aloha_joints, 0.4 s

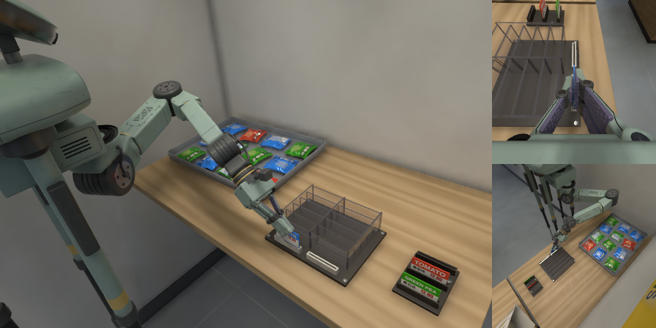R joints -32 100 91 141 110 36 -33, 467 -380 890, 0 -77 -64, -100 -1 1, 1. Torso joints 618. Base. Camera 41 -764 1438, 55 65 -53, 70 -70 -12
[-0.557, 1.740, 1.594, 2.458, 1.915, 0.623, -0.583, 0.01, 0.618, 0.000, 0.000, 0.000]

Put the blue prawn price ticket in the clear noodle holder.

[-0.553, 1.714, 1.625, 2.459, 1.965, 0.628, -0.594, 0.00, 0.618, 0.000, 0.000, 0.000]
